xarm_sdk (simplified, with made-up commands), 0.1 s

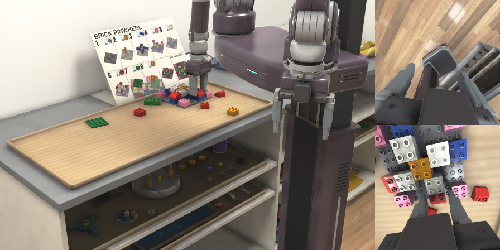R 1 -550 50, 0 0 -100, -93 -36 0, 44. L 187 336 281, 1 1 -100, 71 -71 0, 94. Base. Camera 837 1161 742, -38 -83 -40, -91 42 -1
right.set_servo_cartesian([0.6, -550.3, 50.2, -179.9, -0.2, -68.8])
right.set_gripper_position(402)
left.set_servo_cartesian([186.8, 335.8, 280.8, 180.0, -0.6, 45.1])
left.set_gripper_position(850)
base.move(0.0, 0.0, 0.0)

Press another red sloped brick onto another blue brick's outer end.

right.set_servo_cartesian([0.5, -549.7, 61.2, -180.0, -0.3, -68.8])
left.set_servo_cartesian([186.6, 336.1, 280.7, 180.0, -0.6, 45.1])
base.move(-0.2, 0.0, 0.0)
